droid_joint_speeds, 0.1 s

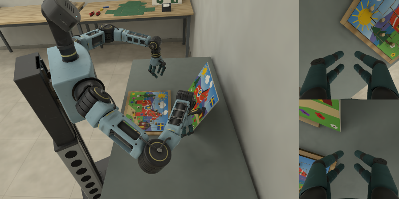R joints 41 59 -52 110 66 -92 140, 432 -271 70, 0 0 -100, -12 -99 0, 24, tips 19 -20 131, 19 20 131, -19 20 131, -19 -20 131. L joints 84 41 -95 86 -94 81 -126, 528 198 105, 0 -1 -100, -99 -15 0, 24, tips 19 20 131, 19 -20 131, -19 -20 131, -19 20 131. Torso joints 714. Base. Camera 68 -788 855, 27 69 -67, 90 -43 -8

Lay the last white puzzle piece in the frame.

[0.00, 0.00, 0.00, 0.00, 0.00, 0.00, 0.00, 0.78, 0.000, 0.000, 0.000, 0.000, 0.000, 0.000, 0.000, 0.000, 0.000, 0.000, 0.000, 0.000, 0.00, 0.00, 0.00, 0.00, 0.00, 0.00, 0.00, 0.78, 0.000, 0.000, 0.000, 0.000, 0.000, 0.000, 0.000, 0.000, 0.000, 0.000, 0.000, 0.000, 0.000, 0.000, 0.000, 0.00]
